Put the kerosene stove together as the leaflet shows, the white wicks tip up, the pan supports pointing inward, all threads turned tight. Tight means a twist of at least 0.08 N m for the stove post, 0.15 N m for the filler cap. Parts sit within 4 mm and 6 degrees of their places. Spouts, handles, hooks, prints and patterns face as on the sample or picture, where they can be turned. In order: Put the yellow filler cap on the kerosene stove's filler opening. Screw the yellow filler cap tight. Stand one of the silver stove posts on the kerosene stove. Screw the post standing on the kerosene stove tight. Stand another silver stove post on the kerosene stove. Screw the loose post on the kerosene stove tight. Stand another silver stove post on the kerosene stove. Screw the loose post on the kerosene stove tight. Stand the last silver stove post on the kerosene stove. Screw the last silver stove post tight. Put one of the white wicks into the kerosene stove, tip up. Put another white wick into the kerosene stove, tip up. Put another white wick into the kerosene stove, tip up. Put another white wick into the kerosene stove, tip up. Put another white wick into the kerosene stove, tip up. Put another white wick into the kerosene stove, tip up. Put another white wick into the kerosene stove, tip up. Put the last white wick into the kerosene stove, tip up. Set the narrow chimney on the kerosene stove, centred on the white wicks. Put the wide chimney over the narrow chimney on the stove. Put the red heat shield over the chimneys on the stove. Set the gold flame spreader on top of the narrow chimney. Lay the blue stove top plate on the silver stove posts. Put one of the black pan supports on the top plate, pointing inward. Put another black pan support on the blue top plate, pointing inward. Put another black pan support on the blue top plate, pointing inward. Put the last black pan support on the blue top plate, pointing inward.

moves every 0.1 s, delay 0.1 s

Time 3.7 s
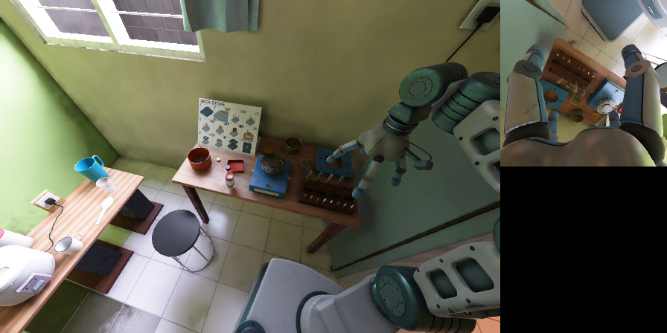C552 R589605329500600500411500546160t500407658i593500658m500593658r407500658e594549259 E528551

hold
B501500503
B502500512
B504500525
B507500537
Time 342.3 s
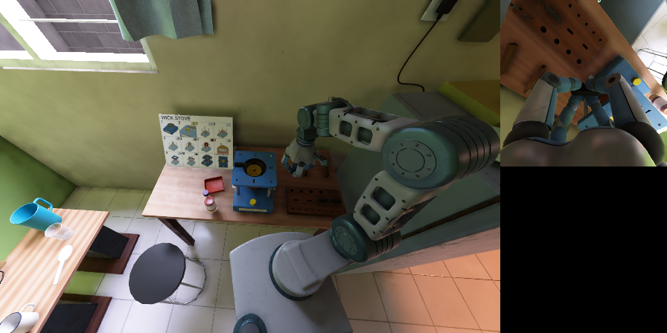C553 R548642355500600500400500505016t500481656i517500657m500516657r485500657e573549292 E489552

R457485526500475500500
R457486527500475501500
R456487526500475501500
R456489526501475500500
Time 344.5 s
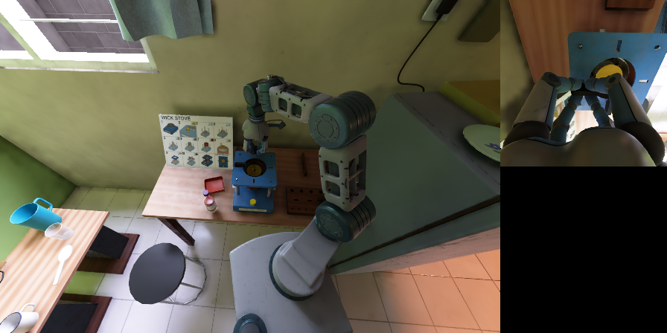C553 R509639378500600500427500431016t500481656i517500657m500516657r485500657e550556321 E489552

R500509500i483498491r517498491
R500508500i483498491r517498491
R500508500i483498491r517498491
R500508500i483498491r517498491
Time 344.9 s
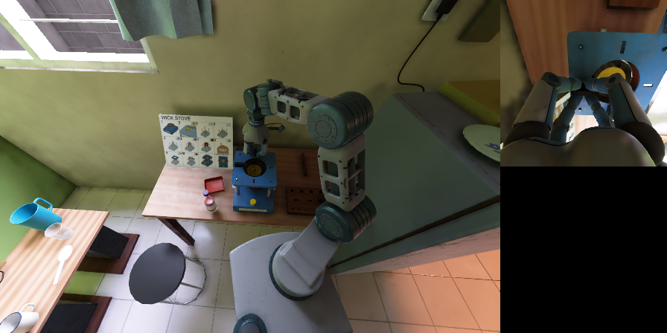C553 R509643378500600500428500431016t500481656i517500657m500516657r485500657e549557321 E489552

R500506500i483498491r517498491
Ri483498491r517498491
Ri483498491m501484491r517498491
Ri483498491m501484491r517498491
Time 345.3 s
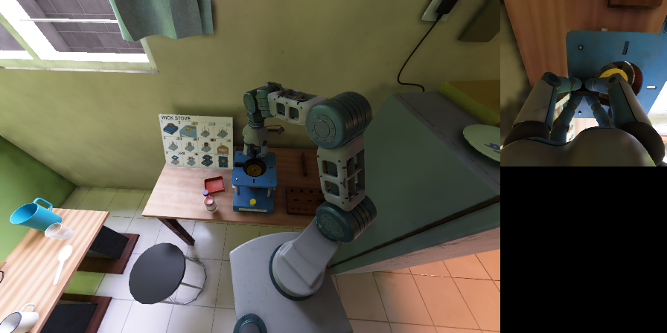C553 R509645378500600500428500431016t500481656i517500657m500516656r485500657e549557322 E489552

Ri483498491m501484491r517498491
Rt500507497i487498493m500488493r513498493
Rt500502499i495499498m500496498r504499498
Rt500499500i501500500m500501500r499500500
Rt500497500i503500500m500503500r497500500
Rt500495500i505500500m500505500r495500500
Rt500487501i513500500m500514500r483500500
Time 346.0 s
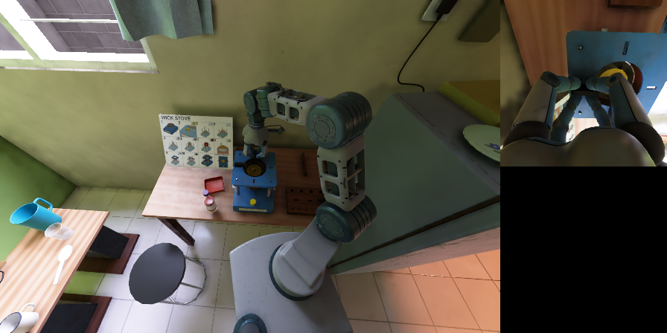C553 R509645378500600500428500431021t500479656i519500657m500519657r483500657e549557322 E489552

Rt500486501i515500500m500516500r482500500
Rt500493501i510500501m500510501r489500500
Rt500499500i503500500r497500500
Rt500502500
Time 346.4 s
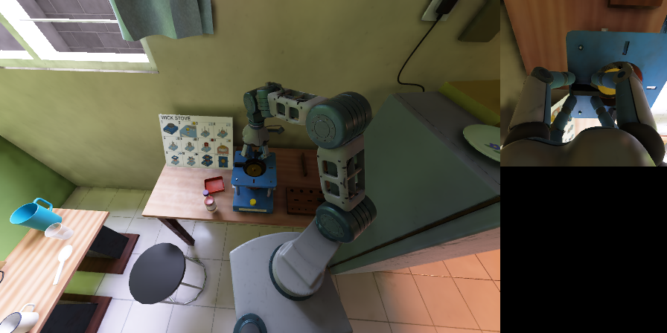C553 R509645378500600500428500431046t500467657i532500657m500533658r468500657e549557322 E489552

Ri499500500m500499500
R500499500
R500496500
R500488500
R500480500
R502477499500501500500
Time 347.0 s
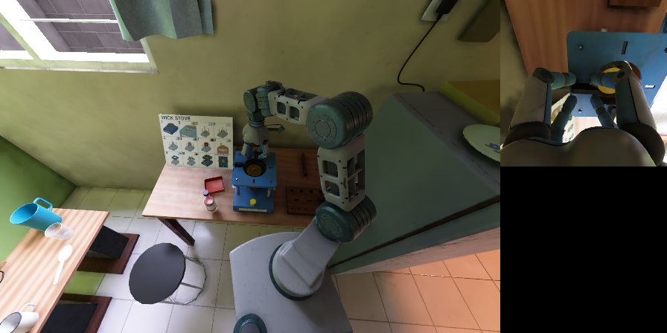C553 R509643378500600500428500431045t500468657i532500657m500532657r468500657e549557321 E489552

R506478497500503500500
R516486492500508500500
R527495487500514500500
R538504482499519500500
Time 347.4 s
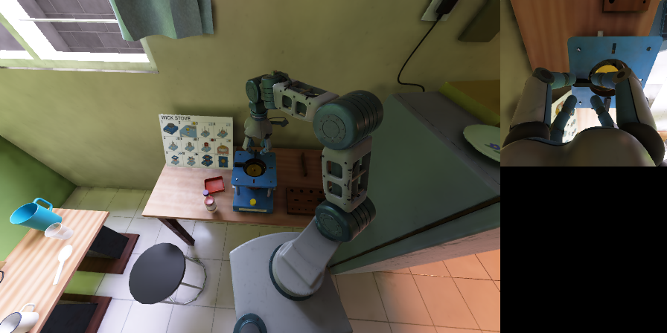C553 R512634376500600500424500435045t500468657i532500657m500532657r468500657e553554318 E489552

R544510478499523500500
R547514476500525500500
R548515476500525500500
R547516477499525500500
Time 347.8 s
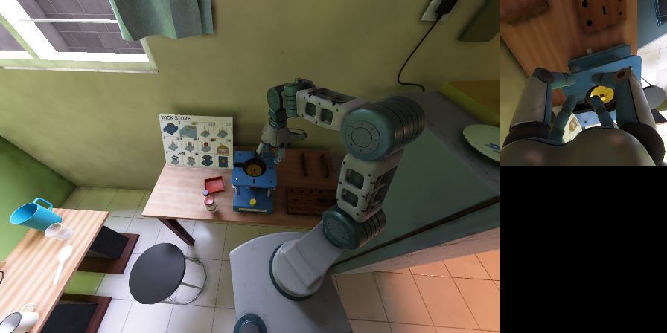C553 R530638368500600500407500462045t500468657i532500657m500532657r468500657e563551307 E489552

R547517477499525500500
R546518477500525499500
R546519477500525499500
R546520477500525500500
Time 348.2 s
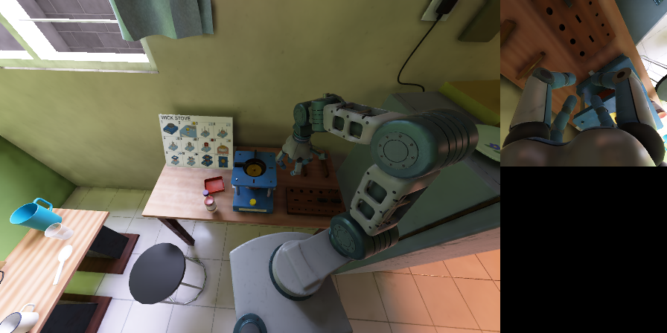C553 R550645358500600500400500499045t500468657i532500657m500532657r468500657e572550296 E489552

R546521477500525500500
R545523478500525500500
R543526479499524500500
R541529480499524499500
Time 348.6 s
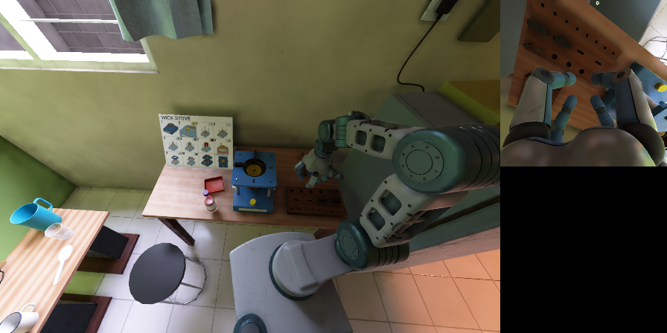C553 R569654349499600500406499535045t500468657i532500657m500532657r468500657e577549289 E489552

R537532481500524499500e510507502
R529533485500522499500
R521532489500519500500
R511526496500513500500
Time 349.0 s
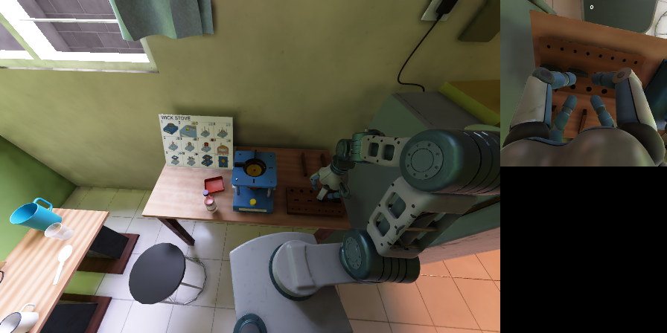C553 R585667341500600500424500565045t500468657i532500657m500532657r468500657e581552290 E489552

R504517498501507500500
R501508499501503499500
hold
hold
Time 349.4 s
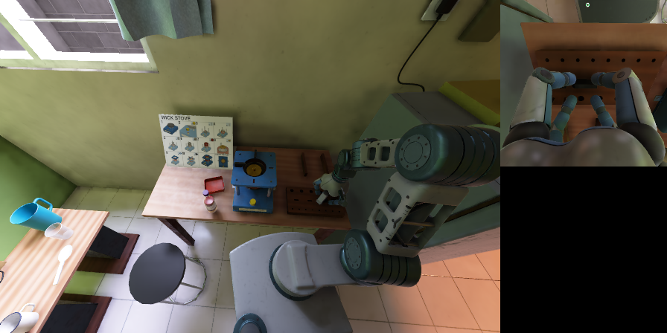C553 R588676340500600500433500574045t500468657i532500657m500532657r468500657e583554295 E489552

hold
R499506500t500504500i495500500m500495500r505500500
R499512500
R500513500t500505500i495500500m500495500r505500500
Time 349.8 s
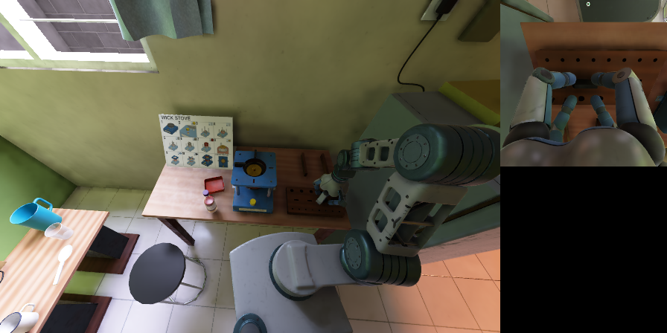C553 R588676340500600500433500574043t500469657i531500657m500531657r469500657e583554296 E489552

R500510500t500505500i495500500m500495500r505500500
R500506500t500504500i495500500m500495500r505500500
Rt500505500i495500500m500495500r505500500
Rt500505500i495500500m500495500r505500500
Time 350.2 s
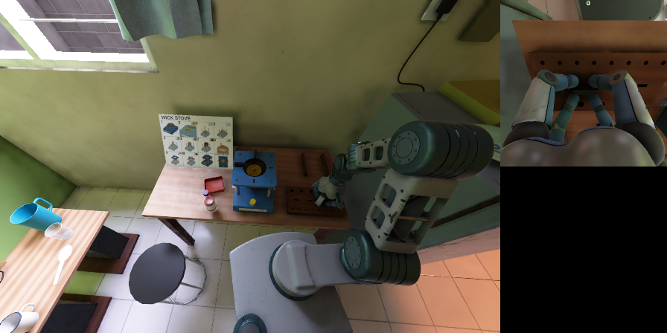C553 R588681340500600500433500574031t500475657i525500657m500525657r475500657e583556300 E489552

Rt500505500i495500500m500495500r505500500
Rt500505500i495500500m500495500r505500500
Rt500505500i495500500m500495500r505500500
Rt500501500i499500500m500497500r501500500
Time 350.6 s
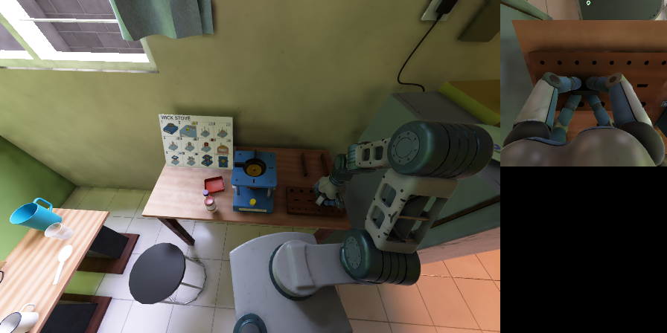C553 R588681340500600500433500574019t500481658i519500658m500519658r481500658e583556300 E489552

Rt500504497i493500496m500493496r507500496
R500500500t500508495i486500492m500486492r514500492
R500498500t500512494i481500490m500482490r519500490
R500491500i483500491r517500491
R498484500t500510495
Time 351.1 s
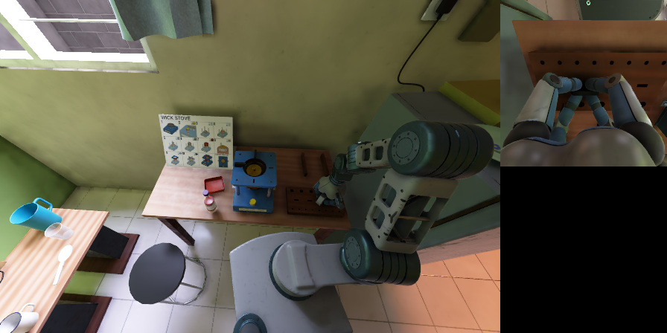C553 R588681340500600500433500574015t500483656i517500657m500517657r483500657e583556299 E489552

R493476502
R485471505
R474468509
R465467512
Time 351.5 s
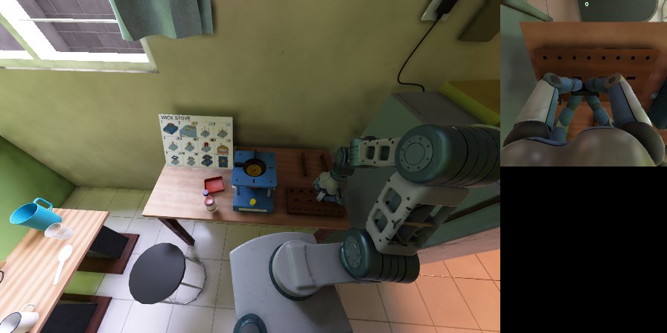C553 R585671341500600500433500574015t500483656i517500657m500517657r483500657e581552293 E489552

R460468514
R459469515
R458471515
R457471515
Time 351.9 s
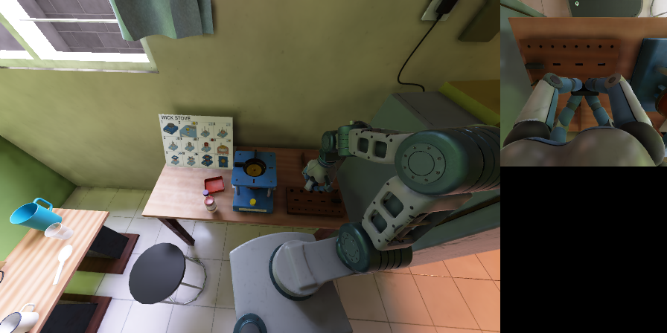C553 R569658346501600500433500574015t500483656i517500657m500517657r483500657e577549288 E489552

R457472515
R457473515
R457474515
R456474515
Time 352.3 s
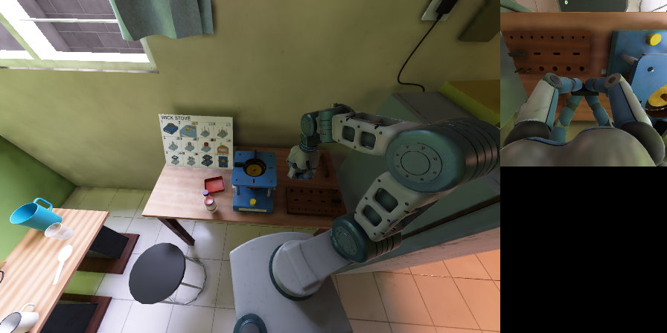C553 R551646352501600500433500574015t500483656i517500657m500517657r483500657e573549291 E489552

R456476515
R458480515
R465487513
R473494510
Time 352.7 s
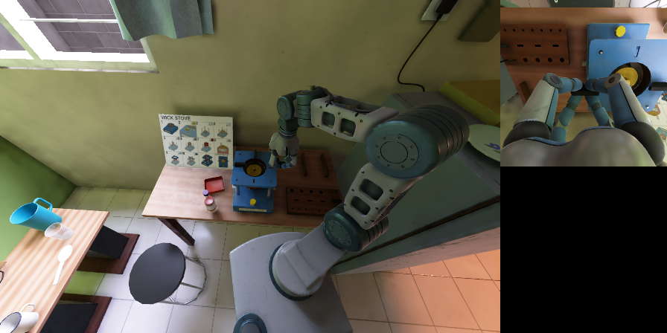C553 R532636358501600500433500574015t500483656i517500657m500517657r483500657e567549299 E489552

R484502505
R492506502500500501500
R498506501
R500505500
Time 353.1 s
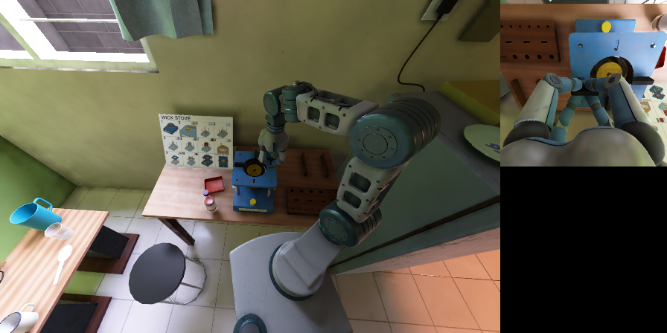C553 R524635361500600500433500574015t500483656i517500657m500517657r483500657e563550304 E489552

R500503500
R500501500
hold
hold
R500504500
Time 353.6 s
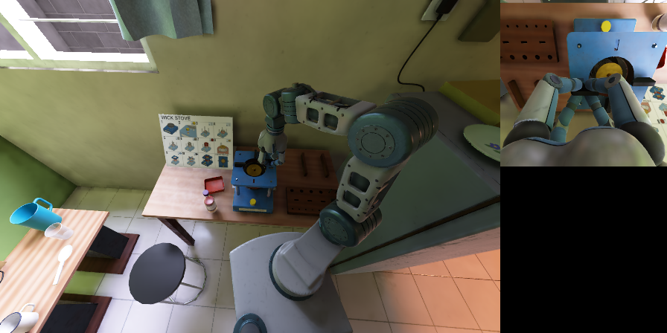C553 R524637361500600500433500574015t500483656i517500657m500517657r483500657e563550304 E489552

R500508500
R500510500
R500509500
R501508500e500504502
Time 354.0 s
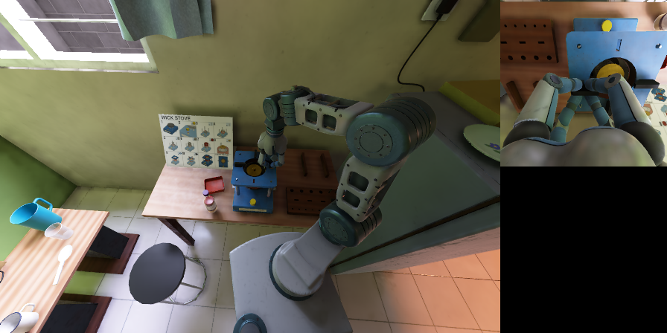C553 R524640361500600500433500574015t500483656i517500657m500517657r483500657e562550305 E489552

R501508499e500504502
R501508499e498503500
R500507500
R500504500
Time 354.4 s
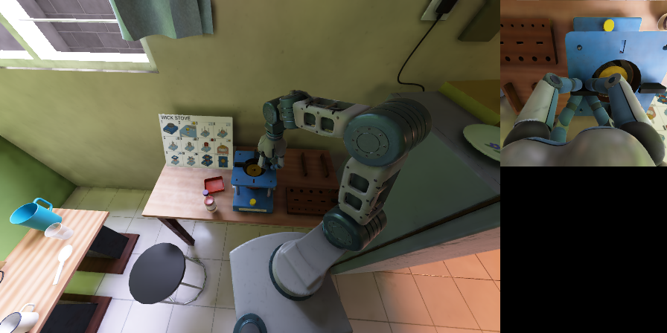C553 R524643361500600500433500574015t500483656i517500657m500517657r483500657e562551305 E489552

hold
hold
Rt500505498i492500496m500491496r508500496
Rt500499500i499500500m500499500r501500500
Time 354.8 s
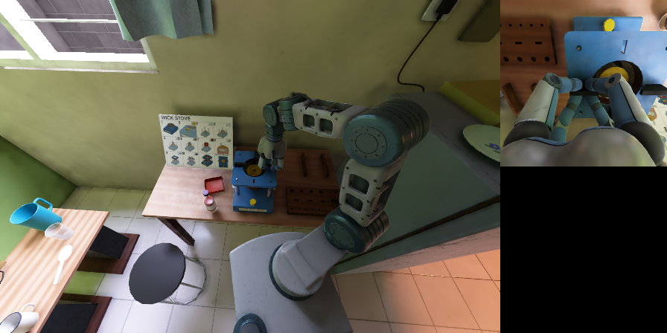C553 R524645361500600500433500574015t500483656i517500657m500517657r483500657e562552306 E489552

Rt500498500i502500500m500502500r498500500
Rt500496500i504500500m500504500r496500500
Rt500490500i511500500m500512500r489500500
Rt500485500i515500500m500515500r485500500
Rt500489500i512500500r488500500
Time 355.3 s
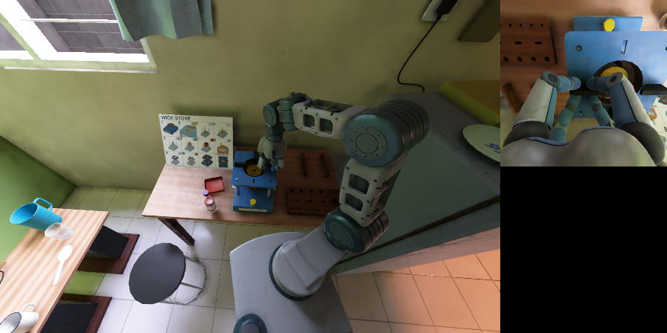C553 R524645361500600500433500574024t500478657i521500657m500521657r479500657e562551306 E489552

Rt500495501i505500500m500505500r494500500
Rt500500501r499500500
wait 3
R500499500
R500498500
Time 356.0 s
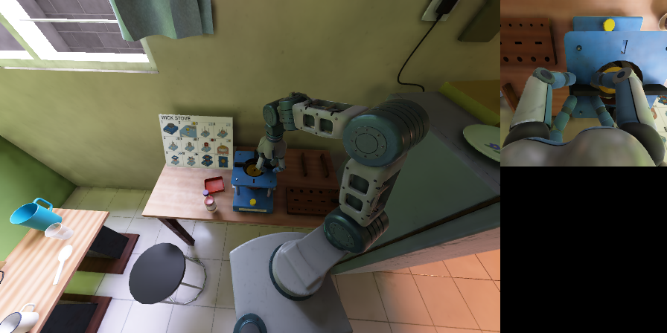C553 R524645361500600500433500574045t500468658i532500657m500532657r468500657e562552306 E489552

R500493500
R500484500
R502477500
R505476499
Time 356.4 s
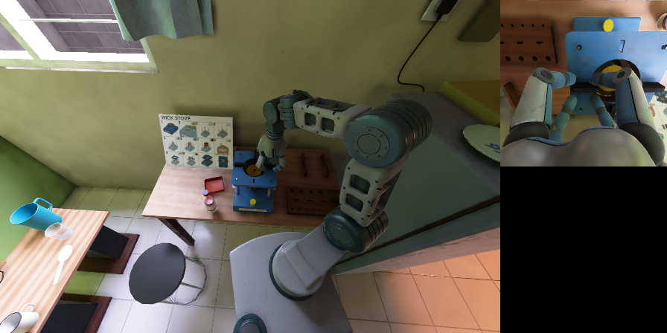C553 R524641361500600500433500574045t500468658i532500657m500532657r468500657e563551305 E489552

R512483497
R524495493
R536506489
R545514487
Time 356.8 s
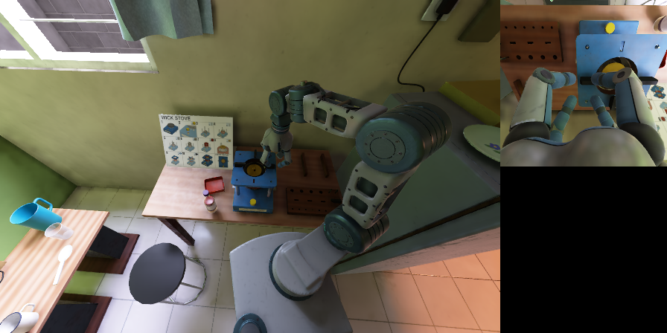C553 R530634359500600500433500574044t500468658i532500657m500532657r468500657e567550300 E489552

R549519486
R551521485
R551523485
R550524485
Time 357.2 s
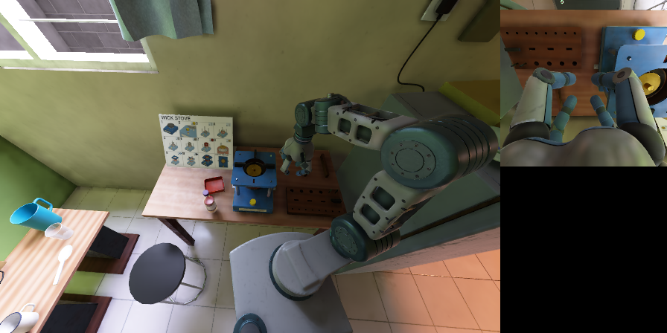C553 R550642354499600500433500574044t500468658i532500657m500532657r468500657e573549291 E489552

R549524486
R549524486
R549525486
R549526486
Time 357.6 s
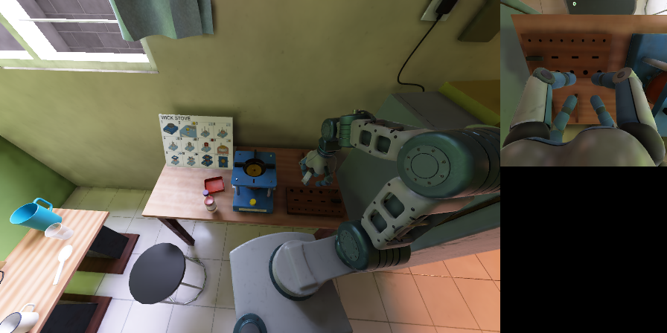C553 R571652348499600500433500574044t500468658i532500657m500532657r468500657e578549287 E489552

R548527486
R547529486
R543529487e517511508
R536528489
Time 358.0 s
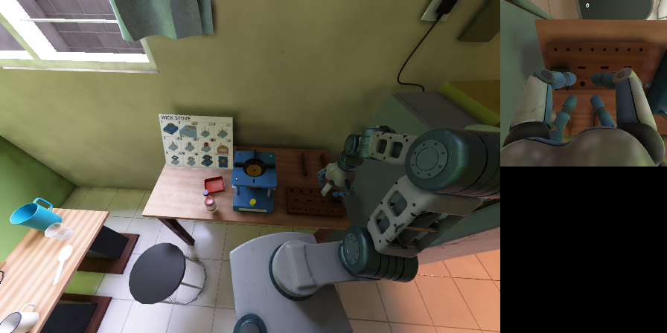C553 R591664342499600500433500574044t500468658i532500657m500532657r468500657e583551289 E489552

R526524492
R514519497
R505512499
R501505499
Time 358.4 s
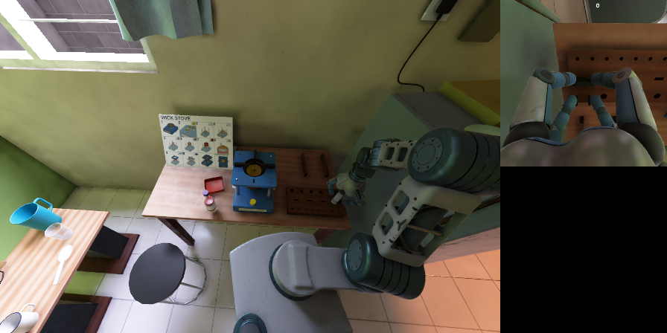C553 R603674339499600500433500574044t500468658i532500657m500532657r468500657e589555293 E489552

hold
hold
R500506500t500505500i496500500m500496500r504500500
R500512500
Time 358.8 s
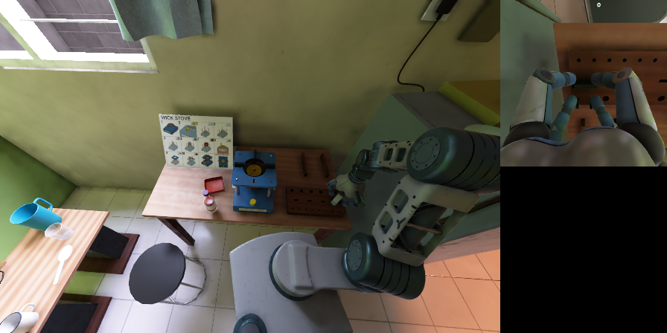C553 R603676339500600500433500574044t500468658i532500657m500532657r468500657e589556294 E489552

R500514500t500505500i496500500m500496500
R500511500t500505500i496500500m500496500r504500500
Rt500505500i496500500m500496500r504500500
Rt500505499i496500500m500496500
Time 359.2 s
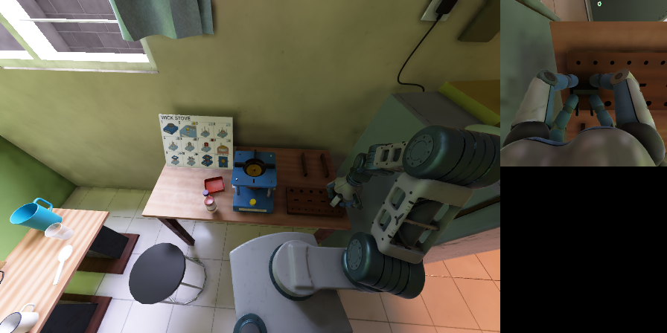C553 R603681339500600500433500574034t500474658i527500657m500527657r472500657e590558298 E489552

Rt500505499i496500500m500496500r504500500
Rt500505500i496500500m500496500r504500500
Ri496500500m500496500
Rt500504500i496500500m500496500r504500500
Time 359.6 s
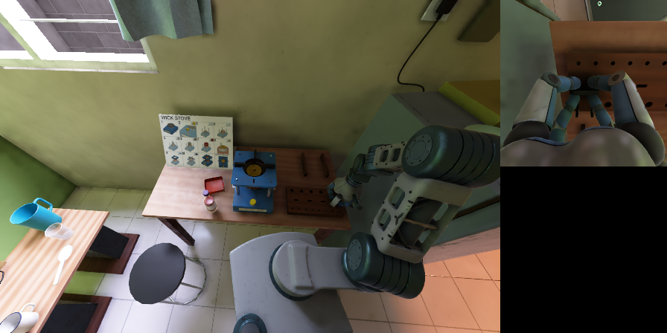C553 R603681339500600500433500574024t500480657i523500657m500523657r477500657e590558298 E489552

Rt500505500i496500500m500496500r504500500
Rt500501500i496500500m500496500r504500500
Rt500499500i496500500m500499500r499500500
R500498500t500502499i499500499m500498499r501500499
R500491500t500508497i493500496m500492496r508500496
